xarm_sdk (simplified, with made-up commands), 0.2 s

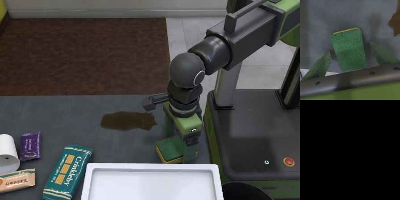R 496 -496 27, 0 0 -100, -93 -36 0, 96. Camera 1007 -583 702, -71 2 -70, 2 100 1
arm.set_servo_cartesian([496.1, -495.7, 27.1, 180.0, -0.2, -68.8])
arm.set_gripper_position(743)

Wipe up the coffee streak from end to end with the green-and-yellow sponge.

arm.set_servo_cartesian([496.1, -495.7, 24.0, 180.0, -0.2, -68.8])
